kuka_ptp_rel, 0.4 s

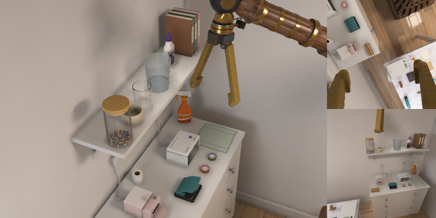R joints 64 8 57 6 110 -45, 328 -573 1578, 11 -2 -99, 29 96 1, 140. Camera 1419 -190 2398, -70 -37 -61, -45 89 -3

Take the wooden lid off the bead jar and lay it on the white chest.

PTP_REL {A1 2.42, A2 3.91, A3 -3.83, A4 2.01, A5 -6.06, A6 11.67}
